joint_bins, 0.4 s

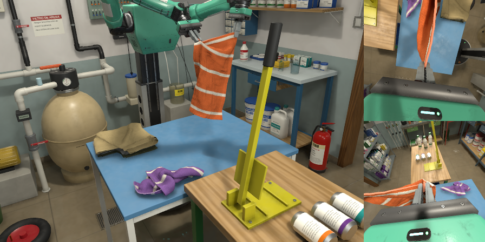R joints 125 20 -126 101 -125 55 99, 740 -74 1377, 84 0 -54, -1 -100 -1, 7. L joints 107 22 -98 58 116 -88 -54, 750 131 1381, 0 -27 -96, -100 0 0, 3. Torso joints 865. Base. Camera 1905 -784 1586, -81 42 -41, 48 88 -5

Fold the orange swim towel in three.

123 144 127 138 94 101 129 10 128 128 128 129 128 129 128 0 129 128 128 128
